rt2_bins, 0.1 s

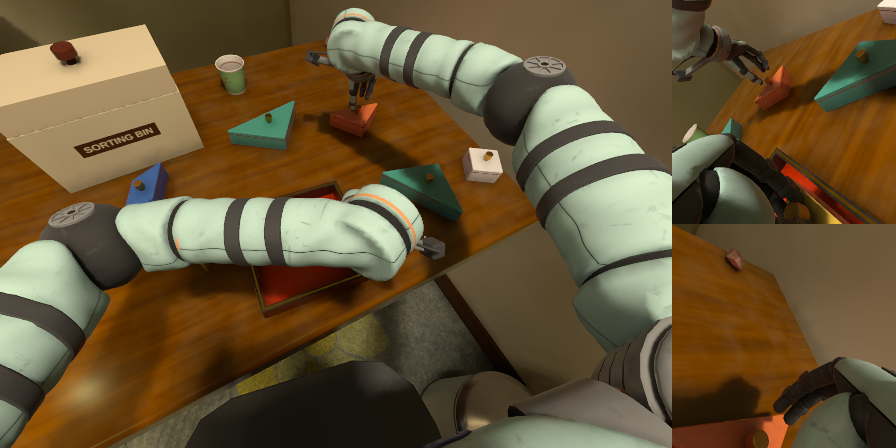R 717 -262 77, 0 0 -100, 71 -70 0, 39, tips 13 14 105, 18 65 105, 4 65 105. L 383 -142 101, 1 -2 -100, -99 17 -1, 9, tips 13 -25 105, 18 -47 106, 3 -46 105. Base. Head -16 49. Camera 171 -24 523, 47 -19 -86, -28 -96 6

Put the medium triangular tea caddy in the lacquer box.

0 128 128 124 128 128 128 162 128 128 128 128 128 128 128 128 128 128 128 128 128 128 128 255 128 128 128 128 128 128 128 128 128 128 128 128 128 128
